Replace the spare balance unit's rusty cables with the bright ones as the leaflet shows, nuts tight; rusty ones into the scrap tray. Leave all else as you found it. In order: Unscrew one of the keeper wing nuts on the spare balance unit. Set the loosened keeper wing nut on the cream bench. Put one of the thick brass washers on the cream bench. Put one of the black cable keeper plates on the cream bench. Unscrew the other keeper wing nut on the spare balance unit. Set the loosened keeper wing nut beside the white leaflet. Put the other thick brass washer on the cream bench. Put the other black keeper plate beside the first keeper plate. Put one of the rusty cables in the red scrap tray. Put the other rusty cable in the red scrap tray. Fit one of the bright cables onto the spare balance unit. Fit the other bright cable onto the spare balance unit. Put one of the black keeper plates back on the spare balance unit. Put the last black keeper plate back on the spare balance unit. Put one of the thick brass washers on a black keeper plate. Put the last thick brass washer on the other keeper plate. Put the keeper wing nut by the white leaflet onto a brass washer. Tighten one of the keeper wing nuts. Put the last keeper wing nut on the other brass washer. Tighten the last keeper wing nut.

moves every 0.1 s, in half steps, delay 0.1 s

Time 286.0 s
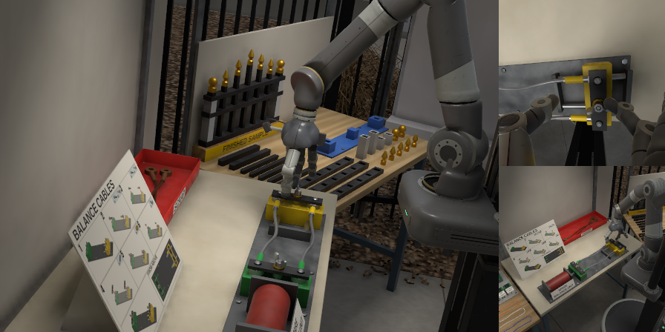C522 R555693714495599487534514593073t500450676i530624657m500546678r470624657e620551699

R503502508499562499500
R506502508499562499500
R507502507499562499500m500506501
R509502505497562497500m500507500
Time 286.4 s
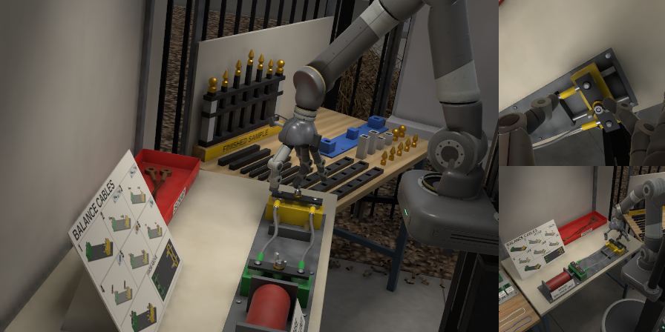C522 R552693718490599491566514573072t500450676i530624657m500545678r470624657e620551697

R510502504497564497500
R513504501499562499500m500508500
R515504495499548499500m500509500
R516502488497534497500m500511500
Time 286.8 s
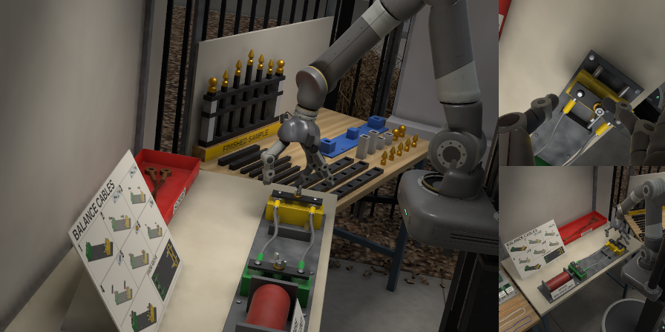C522 R552693722485599496592515536070t500450676i530624657m500544678r470624657e621550695

R515504486496528496500
R515504484496526496500m500513500
R515502484497526497500
R515502484497526497500m500515500
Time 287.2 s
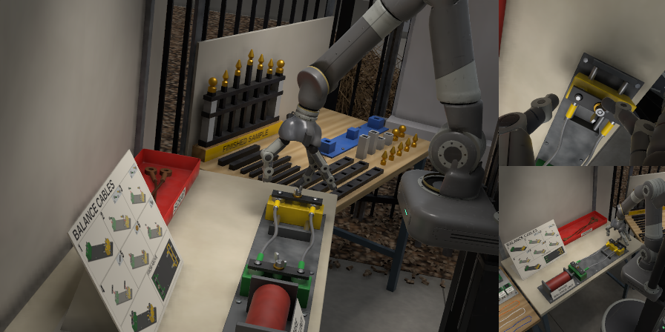C522 R552693724485599498596515523070t500450676i530624657m500543678r470624657e621550695

R514504481496520496500
Rm500516500
Rm500517500
Rm500518500
R511502478t500497500m500523500
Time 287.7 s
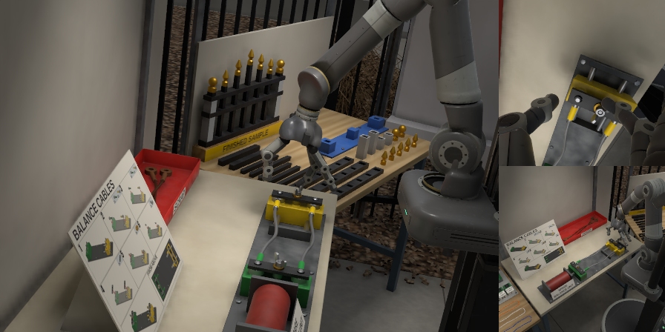C522 R552693725485599500598515515070t500450676i530624657m500543678r470624657e621550694

R506502487t500488500m500534498
R503502497t500488500m500538497
R504500501m500539495
R502494507m500520496
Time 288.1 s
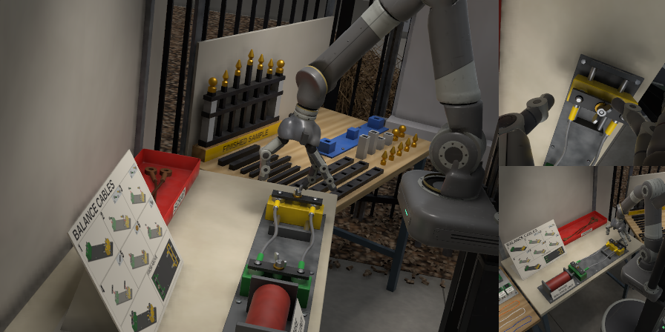C522 R552693724486599498598514513106t500441676i530624657m500570678r470624657e620550695

R496476507500504500500m500490501
R499462501m500481503
R507446498m500483503
R514432496500500497500m500491502
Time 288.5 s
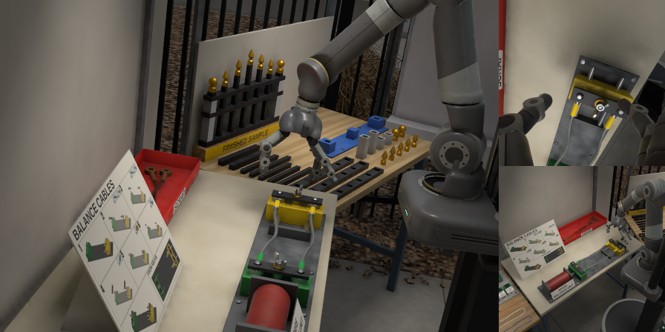C522 R552686725486599499598514511105t500439676i530624657m500567677r470624657e623549693

R529420491500500494500m500496501
R546416484499500492500m500498500
R565424478501500490500
R574434477501500487500
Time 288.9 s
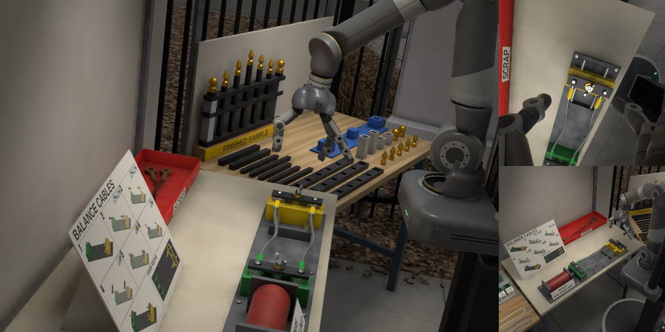C522 R560669723490599499599510511100t500437676i530624657m500561678r470624657e638546687

R570444479501500487500e567500463
R560456481501500487500
R546466484499500489500
R532474491499500492500
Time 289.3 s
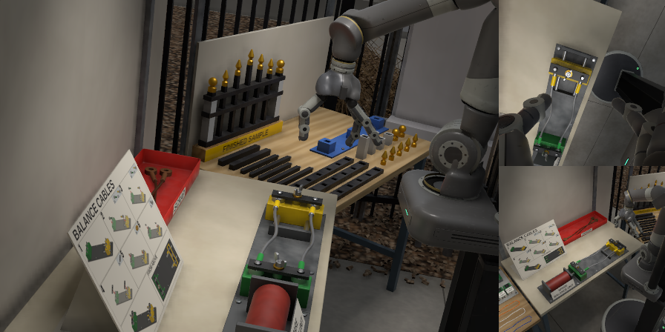C522 R574658719496600500599504511100t500438676i530624657m500561678r470624657e655546679

R517488496
hold
hold
hold
